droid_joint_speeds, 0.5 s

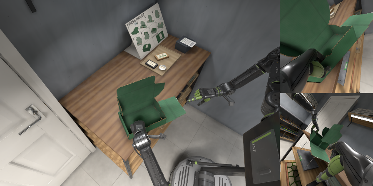R joints 69 104 -131 118 59 41 -3, 297 -357 907, 57 29 -77, 68 37 64, 72, tips 15 -12 123, 15 105 124, 6 44 75, -10 40 66, -21 39 60. L joints 62 10 -67 65 70 -54 -20, 566 -63 901, 4 -4 -100, -42 90 -6, 0, tips 17 -41 123, 21 -54 126, 4 -50 123, -12 -46 120, -28 -51 109. Torso joints 466. Base. Camera 469 260 1770, 18 -55 -82, -95 -31 0

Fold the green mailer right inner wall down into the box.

[0.02, -0.25, -0.24, -0.18, 0.17, 0.34, -0.16, 0.40, 0.000, 0.027, 0.003, -0.001, -0.017, 0.004, 0.000, 0.000, 0.000, 0.000, 0.000, 0.000, 0.000, 0.000, 0.000, 0.00, 0.00, 0.00, 0.00, 0.00, 0.00, 0.00, 1.00, 0.000, 0.000, 0.000, 0.000, 0.000, 0.000, 0.000, 0.000, 0.000, 0.000, 0.000, 0.000, 0.000, 0.000, 0.000, 0.000, 0.000, 0.000, 0.000]
